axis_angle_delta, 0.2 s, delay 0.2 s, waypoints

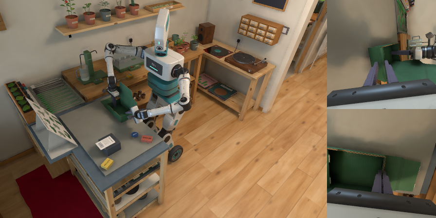R 472 -140 29, 1 0 -100, -3 -100 0, 2. L 480 79 74, -2 -83 -56, -1 -56 83, 25. Base. Camera 1265 1284 1307, -54 -55 -63, -74 67 5

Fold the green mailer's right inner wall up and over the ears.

right position: 0.0 0.1 0.0; rotation: 0.69 0.72 -0.05 0.7; gripper: 0.0
left position: -0.1 -0.1 -0.4; rotation: 0.99 -0.05 0.15 0.8; gripper: 2.5
base: 0.0 0.0 0.0
